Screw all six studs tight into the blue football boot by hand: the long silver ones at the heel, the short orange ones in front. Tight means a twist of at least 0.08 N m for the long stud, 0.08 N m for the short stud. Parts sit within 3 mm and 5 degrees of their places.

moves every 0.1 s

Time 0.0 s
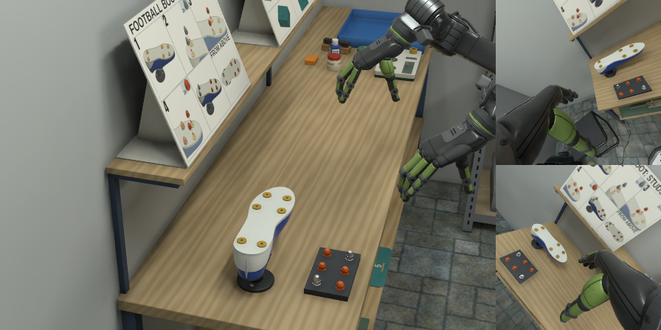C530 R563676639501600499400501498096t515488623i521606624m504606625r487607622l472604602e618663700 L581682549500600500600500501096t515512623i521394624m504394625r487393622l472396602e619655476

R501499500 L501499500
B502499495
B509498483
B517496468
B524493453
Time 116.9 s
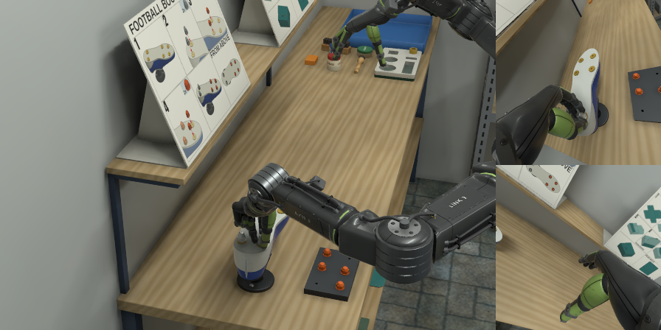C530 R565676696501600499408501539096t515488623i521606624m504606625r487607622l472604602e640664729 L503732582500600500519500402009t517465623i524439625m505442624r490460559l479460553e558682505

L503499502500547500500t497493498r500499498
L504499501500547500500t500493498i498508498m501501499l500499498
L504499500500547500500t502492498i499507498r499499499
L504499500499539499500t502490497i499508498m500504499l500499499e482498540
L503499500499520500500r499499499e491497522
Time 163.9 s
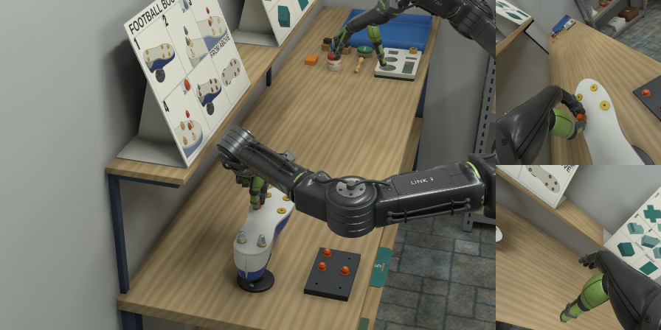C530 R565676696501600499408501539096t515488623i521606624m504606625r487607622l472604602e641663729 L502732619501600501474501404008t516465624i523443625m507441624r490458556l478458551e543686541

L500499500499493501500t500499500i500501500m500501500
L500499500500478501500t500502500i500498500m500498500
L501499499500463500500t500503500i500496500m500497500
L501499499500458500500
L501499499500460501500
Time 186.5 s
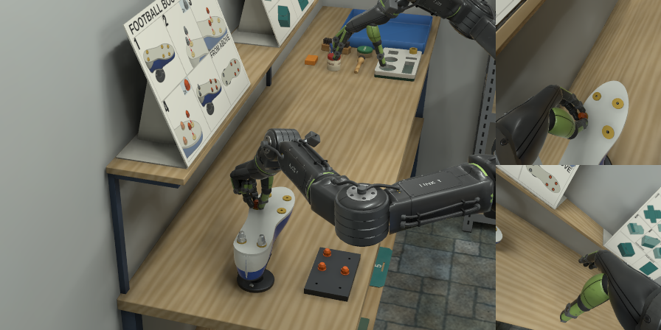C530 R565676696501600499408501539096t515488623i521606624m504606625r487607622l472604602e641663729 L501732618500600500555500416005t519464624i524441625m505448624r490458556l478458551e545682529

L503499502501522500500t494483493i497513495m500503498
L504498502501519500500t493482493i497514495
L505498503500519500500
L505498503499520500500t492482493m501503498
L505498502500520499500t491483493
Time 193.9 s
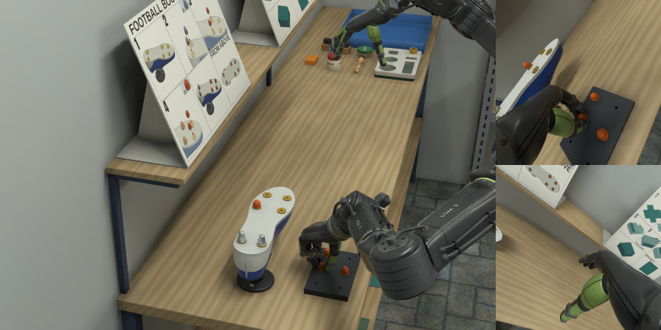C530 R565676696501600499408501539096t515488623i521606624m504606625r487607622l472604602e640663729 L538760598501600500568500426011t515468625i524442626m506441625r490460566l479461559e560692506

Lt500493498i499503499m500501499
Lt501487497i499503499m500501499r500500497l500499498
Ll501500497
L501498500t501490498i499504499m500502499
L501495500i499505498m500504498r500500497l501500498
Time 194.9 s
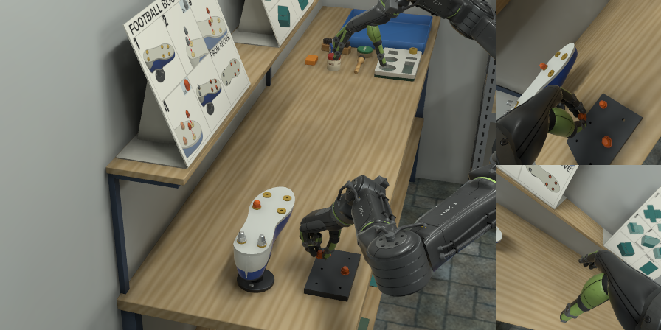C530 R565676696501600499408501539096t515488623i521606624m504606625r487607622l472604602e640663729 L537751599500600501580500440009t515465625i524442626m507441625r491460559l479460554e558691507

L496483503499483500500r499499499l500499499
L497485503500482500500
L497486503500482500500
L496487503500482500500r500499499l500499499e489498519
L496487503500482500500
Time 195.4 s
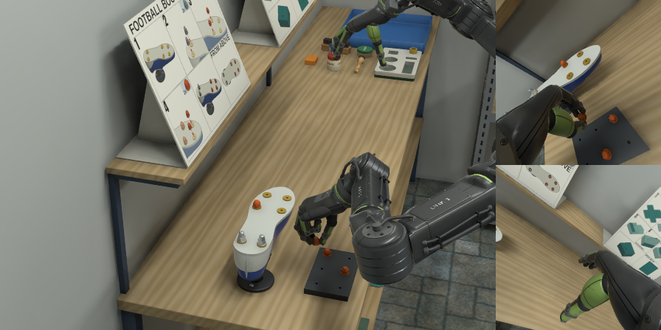C530 R565676696501600499408501539096t515488623i521606624m504606625r487607622l472604602e640663729 L534744601500600501596500471009t515465625i524442626m507441625r490459558l478459552e553692515

L497488503499483500500
L497488504499483500500
L496488504500482500500
L497489503500482500500
L497489502500482500500
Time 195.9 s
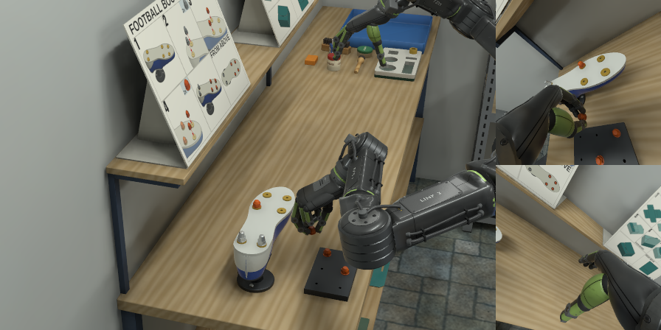C530 R565676696501600499408501539096t515488623i521606624m504606625r487607622l472604602e641663729 L532738603501600500600499504009t515465625i524442626m507441625r490458557l478459552e548692526

L497489503500483500500e492495521
L496489503500483500500e491487521
L496488503499482500500e491484521
L497488503499482500500e493487522
L496488503500482501500e494484519
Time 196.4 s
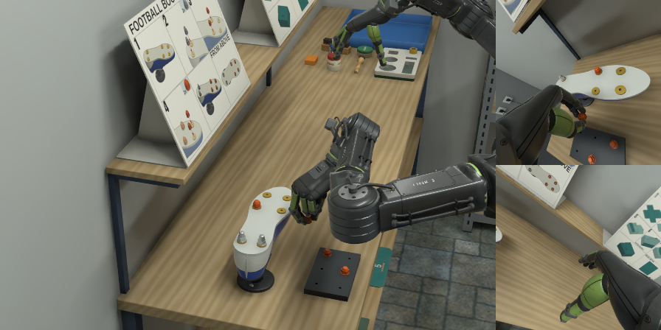C530 R565676696500600499408501539096t515488623i521606624m504606625r487607622l472604602e640663729 L530732605501600500593499537009t515465625i524442626m507441625r490458557l478459552e544687537

L496490503500482500500e495485519
L495489503500483500500e496483519
Re499501500 L495489503500483500500e497478518
Re499501500 L494488504500482500500e498475518
L493489505500482500500e499476520
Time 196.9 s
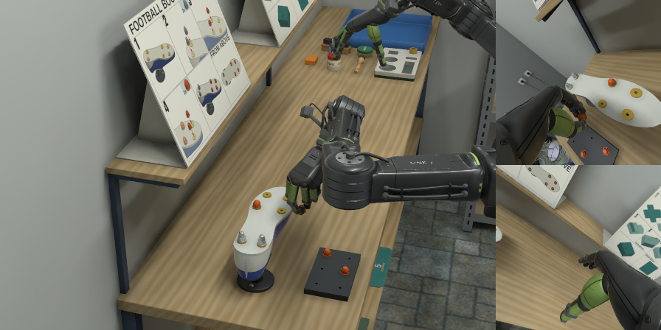C530 R565676696501600499408501539096t515488623i521606624m504606625r487607622l472604602e640663729 L526727607500600500575500566009t515465625i524442626m507441625r490458557l478459552e541676547

L493489506500483500500t502491498r500499500e500479519
L491490506500483500500e501483520
L489492507500482500500e501487521
L487497509500483500500e502489522
L484501511500485500500e503490525
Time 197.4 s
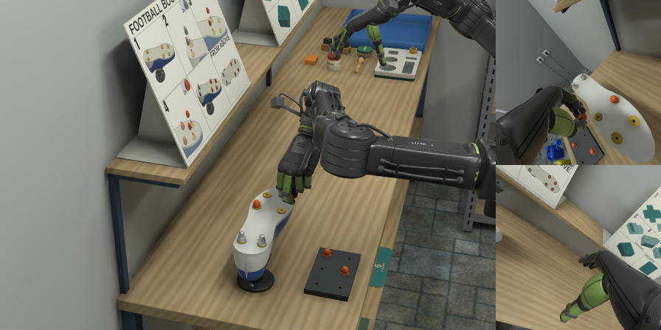C530 R565676696500600499408501539096t515488623i521606624m504606625r487607622l472604602e640663729 L519724612500600500549500587009t515466625i524441626m507441625r490458557l478459552e542666558

L485506510500489500500e503495522
L490509507e503495515
L495510503e502496509
L499505499e501496504
L500501499e501496502
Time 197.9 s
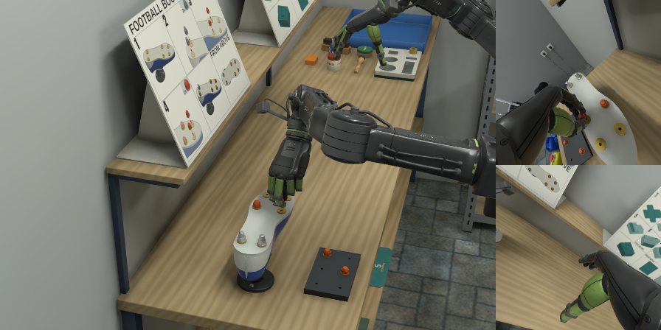C530 R565676696500600499408501539096t515488623i521606624m504606625r487607622l472604602e640663729 L515728615500600500543500590009t515465625i524441626m507441625r490458557l478459552e543663565

Le501496504
hold
hold
hold
L501499498
hold
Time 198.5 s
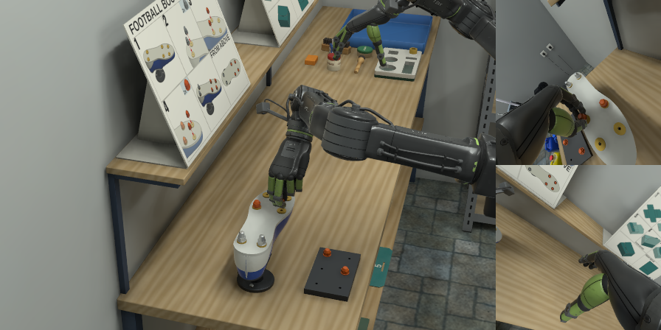C530 R565676696501600499408501539096t515488623i521606624m504606625r487607622l472604602e640663729 L515728615500600500543500590009t515465625i524441626m507441625r490458557l478459552e543662566

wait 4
L500499498
hold
L501499498
hold
hold
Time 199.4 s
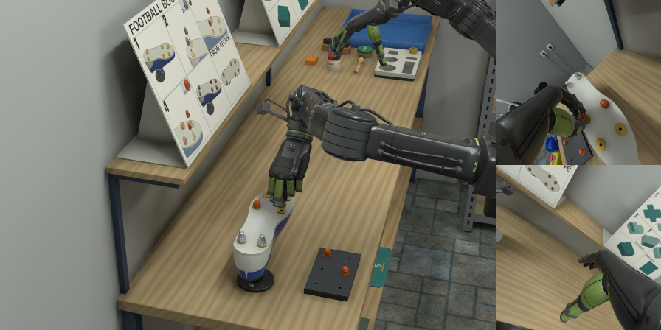C530 R565676696501600499408501539096t515488623i521606624m504606625r487607622l472604602e640663729 L515728615500600500543500590009t515465625i524441626m507441625r490458557l478459552e543662566

L501500499e501497504
L502502500e502494504
L502502500e502495504
L501502499e501498503
L501502498e501498502
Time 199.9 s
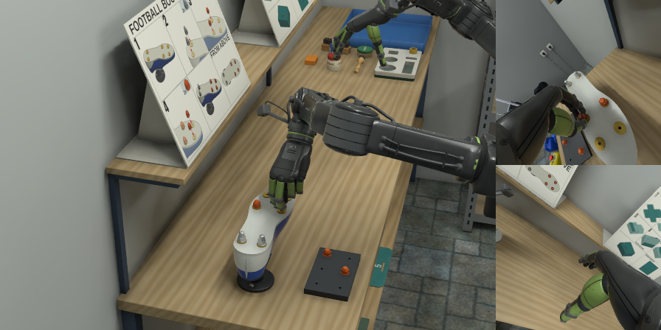C530 R565676696501600499408501539096t515488623i521606624m504606625r487607622l472604602e640663729 L516730615500600500543500590009t515465625i524441626m507441625r490458557l478459552e544660567

L501502498
hold
L501501498
L501502498
hold
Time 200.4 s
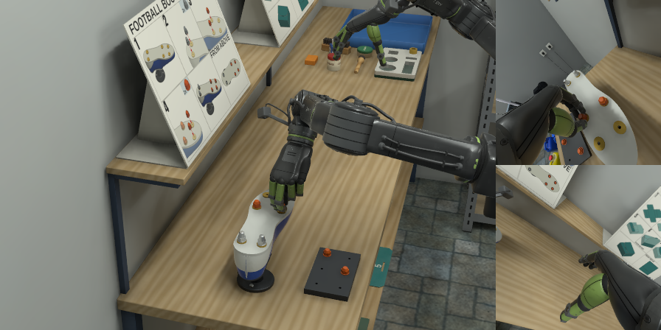C530 R565676696501600499408501539096t515488623i521606624m504606625r487607622l472604602e640663729 L516731615500600500543500590009t516466625i524442626m507442625r490458557l478459552e544660567

hold
L501500498
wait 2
L500500499500506500500t501486495i499506498m499505498
L500500499500515500500t501483494i498508497m499506497r500500499
L499500499501532500500l500500499
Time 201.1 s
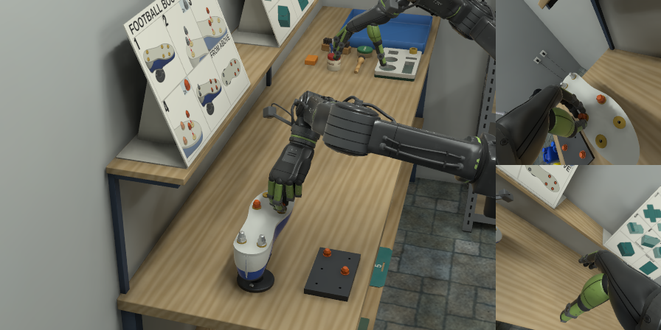C530 R565676696500600499408501539096t515488623i521606624m504606625r487607622l472604602e640663729 L516731615501600500558500582008t516465625i524441626m506442624r490458557l478459552e544660565

L499499499501547500500r500499499e499489468
L499499499500553500500
L500499499500554501500e502493456
L500499499501554501500
L500499499501554500500m500504499e506502451
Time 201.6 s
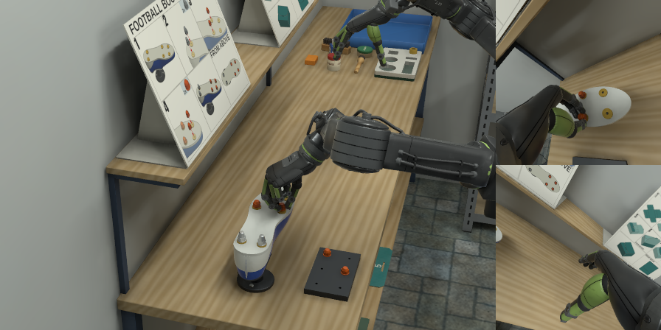C530 R565676696501600499408501539096t515488623i521606624m504606625r487607622l472604602e640663729 L516731614500600500600500495008t515465625i524442625m506443624r490457556l478459551e545656543

L500499499500552500500
L500499500500550500500e509503464
L500499500500543500500
L501499500500535500500e506496485
L501500500500531500500
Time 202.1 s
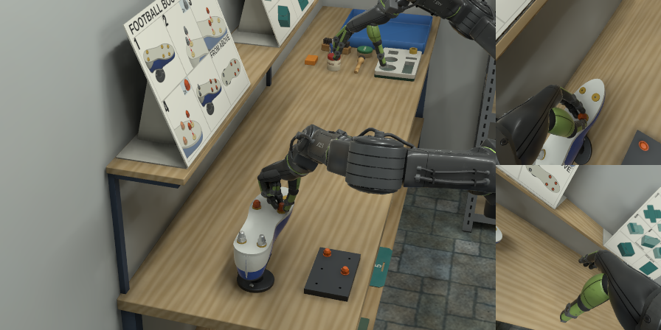C530 R565676696501600499408501539096t515488623i521606624m504606625r487607622l472604602e640663729 L516731614500600499565499424008t516465625i524441626m506443624r490457556l478459551e549656526

L501500500501530500500
L501499500501530500500e498520493
L501499500500529500500e496532493
L501500500500529500500t500486495m500502499r499500499e495536497
L501500500500533500500t500484494e494537504
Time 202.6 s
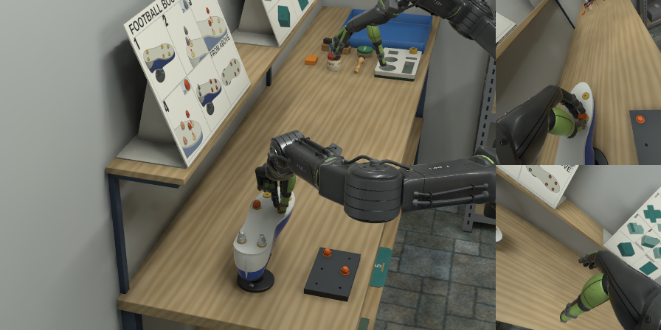C530 R565676696501600499408501539096t515488623i521606624m504606625r487607622l472604602e640663729 L515731614500600500515500401008t516465625i524441626m506443624r490457556l478459551e548667523

Re499501500 L501499500500539500500t500485495e492540514
L501500500500544500500e490534526
L501500500500549500500
L501500500500549500500
L501499500500532500500
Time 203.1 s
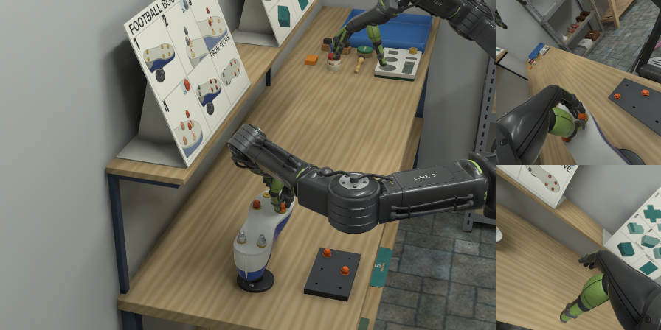C530 R565676696501600499408501539096t515488623i521606624m504606625r487607622l472604602e640664729 L515731615501600501437501422008t515465625i524441626m506443624r489457556l478459551e543681537

hold
hold
L502499499
Lt500490497i499506498m500502499
L502500499499498500500t500497499i500502499m500501500
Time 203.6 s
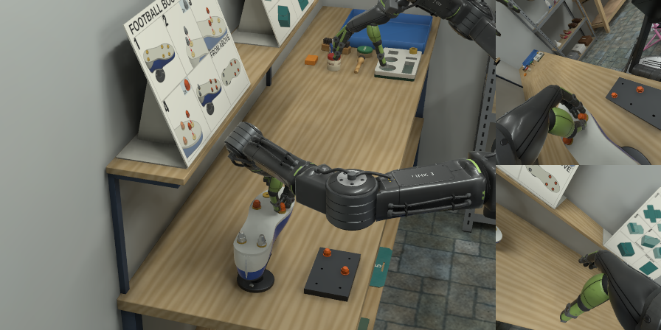C530 R565676696501600499408501539096t515488623i521606624m504606625r487607622l472604602e640664729 L515731615501600501434501424008t515465625i524441626m506443624r489457556l478459551e543681540

L502501499499493500500t500501500i500499500m500499500
L502501499499476501500t500503500i500496500m500496500
L501501499499459501500t500503499i500495500m500494500e508494465
L501501498500454500500
L501498499501455501500t501502500m500498501r500501501l500500501e509484470
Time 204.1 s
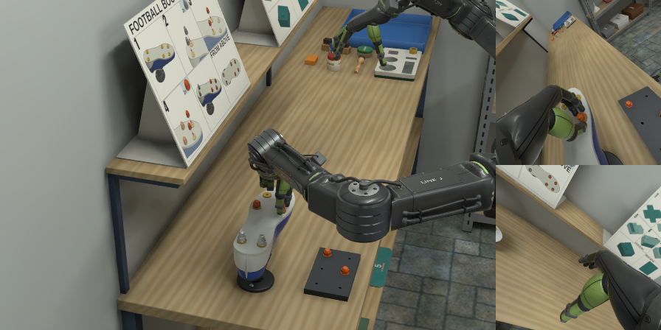C530 R565676696501600499408501539096t515488623i521606624m504606625r487607622l472604602e640663729 L515732614501600499488499401017t515469624i524437625m506438624r489457556l478459551e546679527

L501498500501458501500r500502504l500500503
L501498501501462501500r500501503l501501503
L501499500501465500500m501499501r500501506l501502505e503486494
L501499500501466500500l501501503e501483500
L501499500500465500500t500499500r500500503l500500503
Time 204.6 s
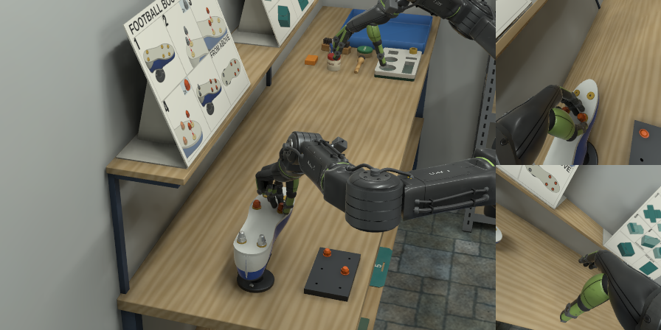C530 R565676696501600499408501539096t515488623i521606624m504606625r487607622l472604602e640663729 L516732614500600500554500416019t515471625i524436625m506437625r490459562l478460556e549670521

L501498500500464500500r500500502l500500502
L501498500501460501500r500500502
L501499500501455501500l501500502e491497526
L500499501500452500500r500500502
L500498501500450500500l501500501
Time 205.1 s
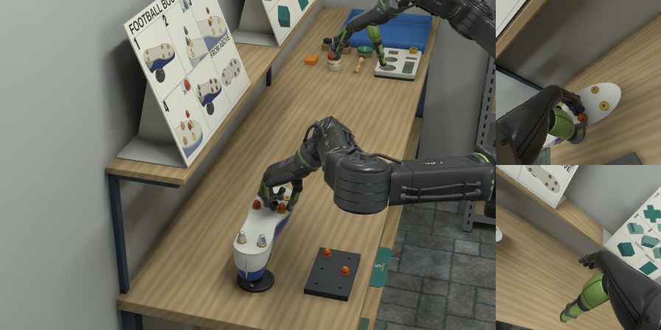C530 R565676696501600499408501539096t515488623i521606624m504606625r487607622l472604602e640663729 L515732615500600501598500482018t515470625i524436625m507436626r490459565l479460559e545668531

L501499500500449500500r500501501e491498547
L501499500500449500500
L501499499499449499500
L502500499499450499500e499498546
L502501499499450499500e503485546
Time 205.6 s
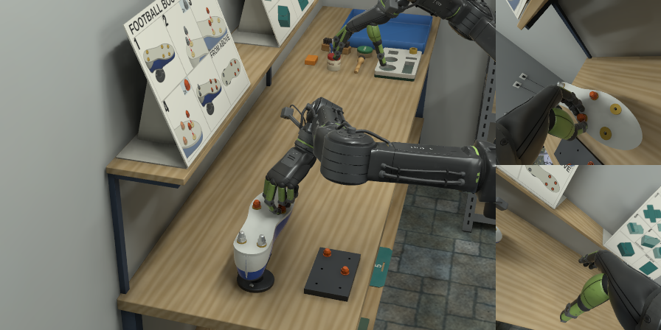C530 R565676696501600499408501539096t515488623i521606624m504606625r487607622l472604602e640664729 L515732615500600500572500569018t515470625i524436625m507436626r490460566l479460559e542668555

L501499499500451499500e507477544
L501499499500467500500e507483530
L501498499500487500500
hold
hold
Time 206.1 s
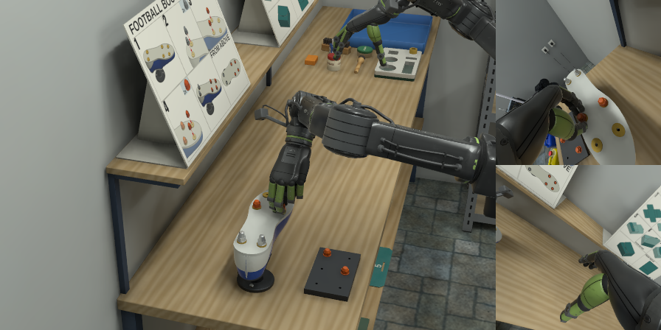C530 R565676696501600499408501539096t515488623i521606624m504606625r487607622l472604602e640664729 L516732615500600500539500592018t515470625i524436625m507436626r490460566l479460559e544662567

L500499499500501500500t500496500i500504500m500504500
L500499500500502500500t500494500i500505500m500506500
L501499500500503500500
L501499499500505500500t500497499i499501500m500501499
L501499498500516500500t500493497i499502499m499503498r500500498l500500499
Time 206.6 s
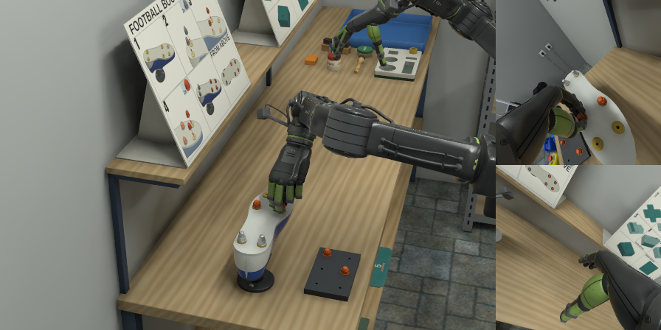C530 R565676696501600499408501539096t515488623i521606624m504606625r487607622l472604602e640664729 L515732615500600500547500589011t516466625i524440625m507440626r490460566l479460559e544661567

L501499498500529500500t500489496i499503498m499505497r500500497l500500497
L500499498500540500500t500490497l501500497
L500498498500548500500t500489496i499504498r500500497e500488466
L500498498501551500500t500488496m500505498r500500497l501499498
L500498498501552500500t500487495m500506497l500500498e503495455
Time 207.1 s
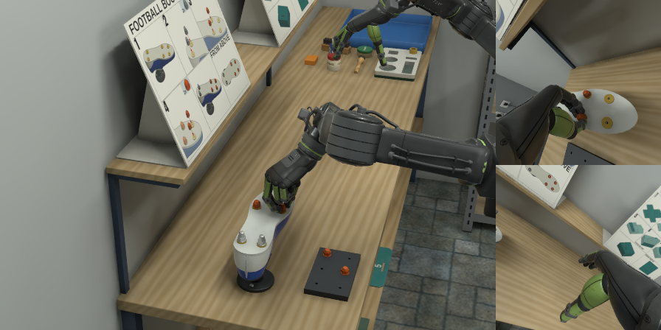C530 R565676696500600499408501539096t515488623i521606624m504606625r487607622l472604602e640663729 L516732615501600500597499525008t516465624i523442624m506441625r490460561l479460555e544657551

L500498498500552501500t499487496r500500497l500500498
L500498499500552501500m500506498r500499497l500500498e507502454
L500498499501551500500l500499498
L500498499501548500500e509502466
L499499499501541500500r500499498l500499498e508496479
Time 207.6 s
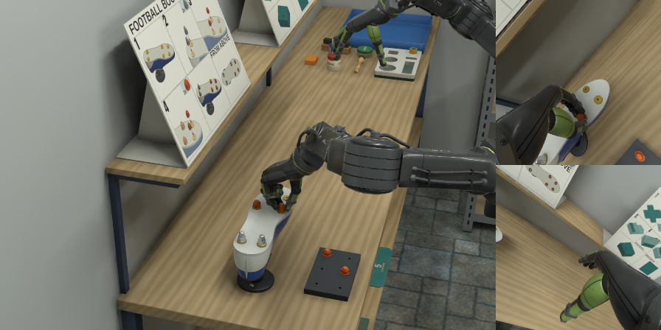C530 R565676696501600499408501539096t515488623i521606624m504606625r487607622l472604602e640663729 L516732615500600499578499437008t516465624i523442624m506441625r490459558l478459553e548657529

L499499499500534500500
L500499499500530500500
L499499499501529500500t498487496r500499499l500499499
L499499500501529500500e498522492
L499499500500529500500e496533494
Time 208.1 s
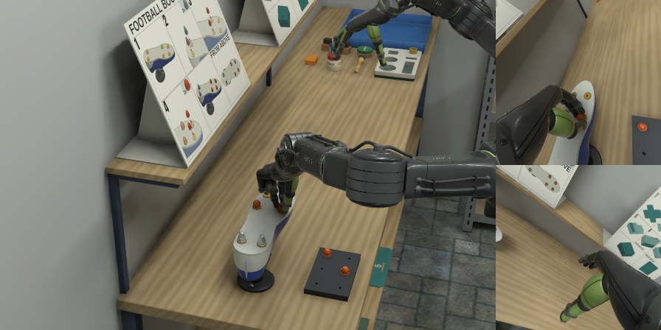C530 R565676696500600499408501539096t515488623i521606624m504606625r487607622l472604602e640664729 L516732615500600499531500405008t516465624i523442624m506442625r490458556l478458551e549661524

L499499499500530499500e495537499
L499499500500535499500e494540506
L499499500500541499500
L499499499500545499500
L500499500500549500500t497487495i500504499r500499500
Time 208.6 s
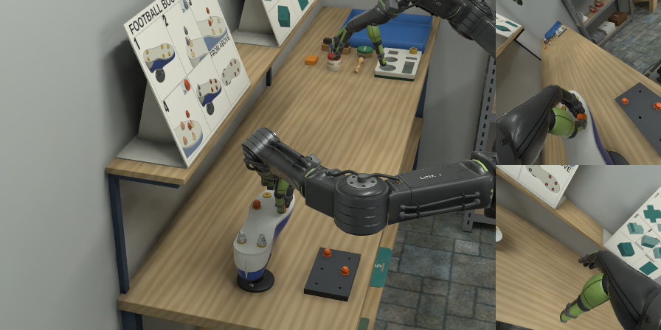C530 R565676696501600499408501539096t515488623i521606624m504606625r487607622l472604602e640664729 L515731614500600500459499409008t516464624i523441624m506441625r490458556l478458551e545677530

L500499500501542500500
L501499500501522499500
hold
L501499500499501500500
hold
